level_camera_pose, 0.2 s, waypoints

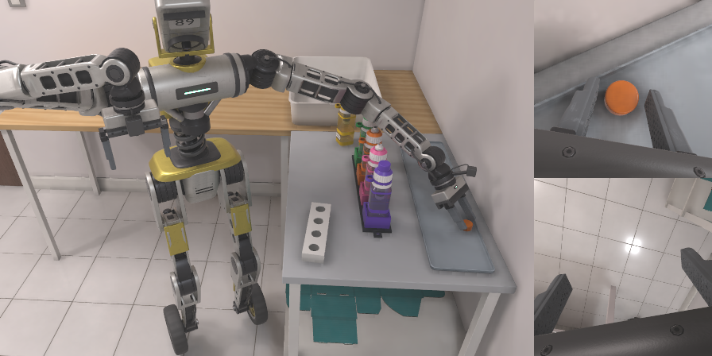R -292 538 843, 0 100 0, 92 0 40, 110. L 566 874 997, 49 73 -48, -70 0 -71, 47. Base. Camera 903, -1 58 81, 100 2 0
R427634461500600500592500540110 L641719499549573452430500429047 B500500500

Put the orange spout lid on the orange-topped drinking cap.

L642718499549573452430500428025
